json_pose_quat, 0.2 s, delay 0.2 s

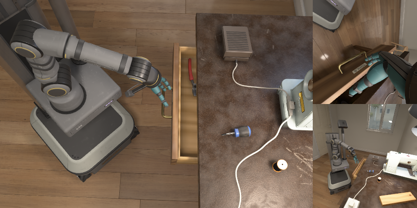R 375 245 115, 67 6 -74, -62 59 -51, 81, tips 12 -11 103, 18 89 104, -2 87 106. Camera 669 -76 1087, -28 26 -92, 68 73 0
{"arm": {"position": [0.375, 0.245, 0.115], "rotation": [0.333, -0.432, 0.827, -0.137], "gripper": 0.081, "thumb": [0.012, -0.011, 0.103], "index": [0.018, 0.089, 0.104], "middle": [-0.002, 0.087, 0.106]}}

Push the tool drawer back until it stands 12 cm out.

{"arm": {"position": [0.348, 0.216, 0.169], "rotation": [0.335, -0.423, 0.830, -0.139], "thumb": [0.012, -0.011, 0.104], "middle": [0.002, 0.089, 0.105]}}
